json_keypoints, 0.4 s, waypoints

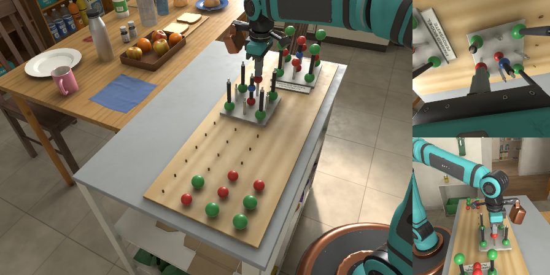R 593 -340 119, 0 -1 -100, 0 100 -1, 0. Camera 288 502 689, 39 -61 -69, -88 -47 -7
{"arm": {"points": [592.4, -338.7, 238.8, 592.9, -349.5, 118.9, 593.0, -329.5, 118.8]}}

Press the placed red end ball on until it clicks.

{"arm": {"points": [593.2, -336.7, 266.4, 593.5, -346.3, 146.4, 593.6, -326.0, 146.5]}}
